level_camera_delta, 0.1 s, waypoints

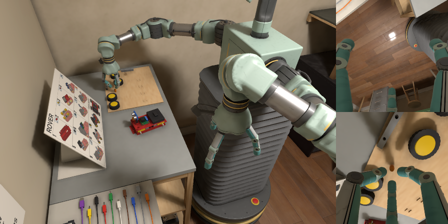R -321 770 1096, 0 100 0, 96 0 27, 24, tips 0 -20 146, 17 10 146, -17 10 147. L 149 512 425, 0 100 0, -29 0 96, 142, tips 0 82 147, 71 -41 147, -71 -41 147. Base. Camera 825, -2 67 74, 100 2 0

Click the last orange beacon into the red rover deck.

R500518500500500500499t500501500i500500500m500500500 L500500500 B500500500
